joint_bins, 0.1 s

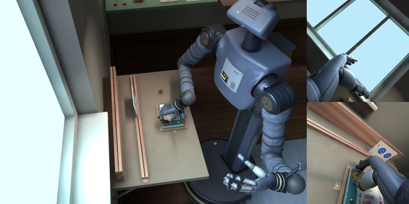R joints 7 33 -57 127 -14 -102 89, 368 -156 46, 0 1 -100, 85 -53 0, 19, tips 14 29 124, 24 63 125, 6 63 124, -10 43 56, -22 42 51. L joints -3 13 62 128 104 -70 37, 392 381 444, 48 -87 13, -83 -50 -26, 96, tips 15 12 123, 21 -106 124, 4 -106 125, -13 -107 122, -28 -104 102. Torso joints 784. Camera 826 687 1313, -27 -60 -75, -90 43 -2

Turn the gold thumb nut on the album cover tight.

127 119 132 124 124 116 137 14 128 123 129 128 130 128 128 130 128 128 128 128 128 128 128 128 128 128 128 128 128 128 255 128 128 128 128 128 128 128 128 128 128 128 128 128 128 128 128
